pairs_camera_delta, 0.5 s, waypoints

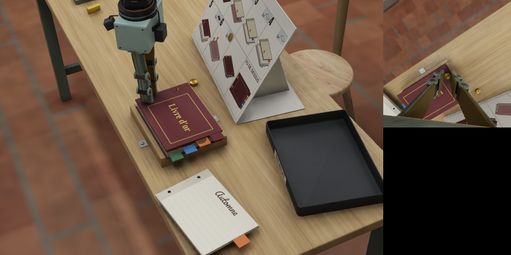R -111 -95 1639, 5 73 68, 28 -67 69, 21. Camera 1130, -5 -73 -68

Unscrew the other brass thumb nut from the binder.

position x=+0 y=+0 z=+0 grip=+11
